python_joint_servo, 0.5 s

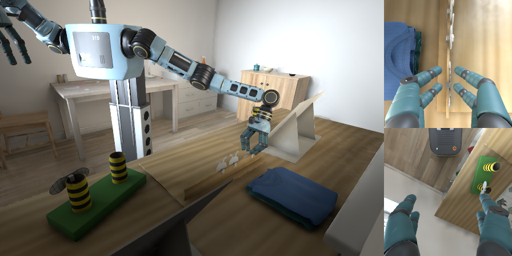R joints 130 1 -114 67 -45 88 146, 474 29 425, 0 0 -100, 0 100 0, 112, tips 19 -66 131, 19 66 131, -19 66 131, -19 -66 131. L joints -38 50 72 40 74 -92 -23, 85 716 80, 37 -22 -90, -51 -86 0, 22, tips 19 19 131, 19 -19 131, -19 -19 131, -19 18 131. Torso joints 741. Base. Camera 862 721 478, -87 -30 -39, -33 94 3
right.servo_j([2.270, 0.020, -1.997, 1.175, -0.778, 1.537, 2.555])
right.gripper.move(0.112)
right.move_thumb(0.019, -0.066, 0.131)
right.move_index(0.019, 0.066, 0.131)
right.move_middle(-0.019, 0.066, 0.131)
right.move_ring(-0.019, -0.066, 0.131)
left.servo_j([-0.664, 0.869, 1.258, 0.704, 1.300, -1.601, -0.409])
left.gripper.move(0.022)
left.move_thumb(0.019, 0.019, 0.131)
left.move_index(0.019, -0.019, 0.131)
left.move_middle(-0.019, -0.019, 0.131)
left.move_ring(-0.019, 0.018, 0.131)
torso.move(0.741)
base.move(0.000, 0.000, 0.000)

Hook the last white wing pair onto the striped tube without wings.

right.servo_j([2.270, 0.021, -1.997, 1.176, -0.778, 1.537, 2.555])
left.servo_j([-0.611, 0.894, 1.212, 0.606, 1.288, -1.559, -0.465])
left.gripper.move(0.020)
left.move_thumb(0.019, 0.018, 0.131)
left.move_index(0.019, -0.018, 0.131)
left.move_middle(-0.019, -0.018, 0.131)
